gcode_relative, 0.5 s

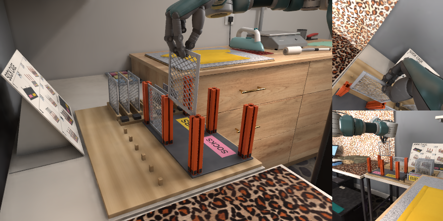R 678 -89 309, 6 -6 -100, 98 -16 6, 0, tips 14 38 123, 24 50 125, 6 51 125, -10 42 56, -22 41 51. Base. Camera 1011 380 401, -48 -79 -39, -85 52 -1

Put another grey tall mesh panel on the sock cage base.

G91 G1 X0.1 Y-0.7 Z-6.1 A0.0 B0.0 C0.0 S0.1
